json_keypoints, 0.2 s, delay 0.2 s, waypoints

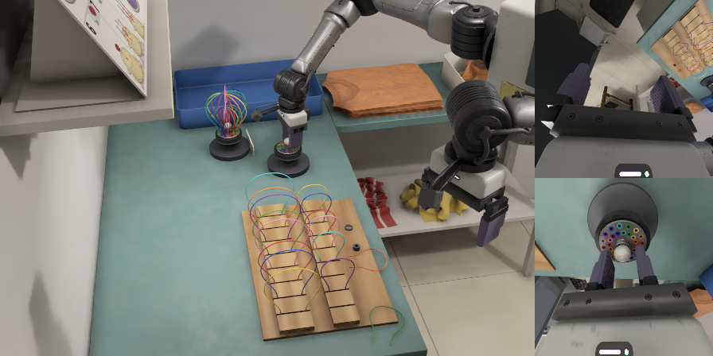R 301 -598 911, 0 0 -100, -25 -97 0, 34. L 620 213 1327, 0 0 -100, 0 -100 0, 94. Base. Camera 1278 666 1976, -46 -65 -60, -80 59 -3
{"right": {"points": [300.9, -598.3, 1031.1, 307.6, -571.8, 911.1, 294.1, -624.5, 911.1]}, "left": {"points": [619.8, 212.6, 1447.4, 619.9, 155.6, 1327.4, 619.8, 269.6, 1327.4]}, "base": [0.0, 0.0, 0.000]}

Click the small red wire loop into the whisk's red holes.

{"right": {"points": [306.6, -590.1, 1081.1, 313.4, -563.8, 961.1, 300.1, -616.5, 961.1]}, "left": {"points": [620.8, 212.4, 1447.9, 620.8, 155.4, 1327.9, 620.7, 269.4, 1327.9]}, "base": [-0.2, 0.2, 0.000]}
